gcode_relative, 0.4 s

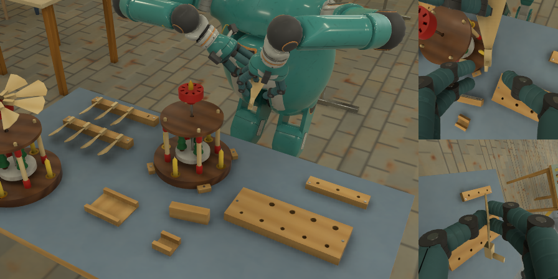R 403 133 1100, -31 72 -62, 20 69 69, 0, tips 0 -8 144, 12 5 145, -12 5 146. L 490 186 1112, -33 -38 -86, -36 90 -26, 31, tips 0 25 146, 12 -23 147, -12 -23 147. Base. Camera 1414 628 1709, -68 -43 -59, -53 85 0

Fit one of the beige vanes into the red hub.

T1 G91 G1 X1.3 Y0.2 Z-1.1 A-0.6 B2.0 C-1.6 S0.4
T2 G91 G1 X-0.3 Y7.3 Z0.4 A-1.8 B-1.4 C-0.5 S28.8
T2 M100 (thumb) 0.0 -2.3 -0.2
T2 M100 (index) 0.0 2.7 0.7
T2 M100 (middle) 0.0 2.4 0.0
